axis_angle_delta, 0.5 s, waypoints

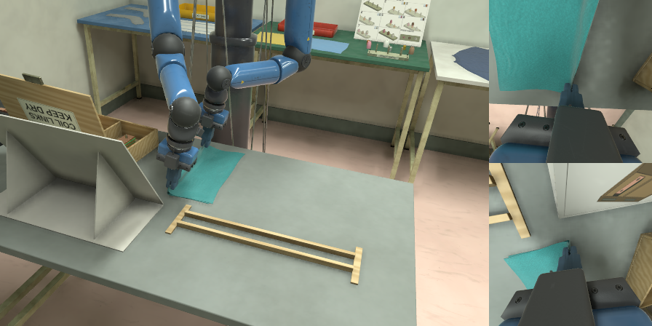R 527 -67 31, -4 -20 -98, -16 -97 20, 2. L 278 -24 32, -3 -18 -98, -15 -97 18, 2. Base. Camera 1454 213 672, -86 -8 -51, -12 99 5

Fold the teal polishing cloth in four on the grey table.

right position: -0.3 -1.7 -1.6; rotation: -0.95 -0.06 0.32 0.3; gripper: 3.0
left position: -0.2 -1.7 -1.6; rotation: -0.87 0.36 -0.33 1.1; gripper: 3.0
base: 0.0 0.0 0.0
